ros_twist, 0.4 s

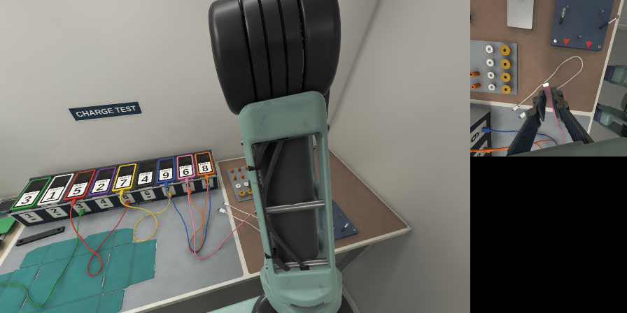R 371 -74 109, 1 -1 -100, -93 -38 0, 15. Base. Camera 2 114 698, 73 -19 -65, -25 -97 0

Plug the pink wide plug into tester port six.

twist: {linear: {x: -0.082, y: 0.249, z: 0.061}, angular: {x: 0.00, y: 0.00, z: 1.02}}
gripper: {position: 0.000}
cmd_vel: {linear: {x: 0.000, y: 0.000}, angular: {z: 0.000}}
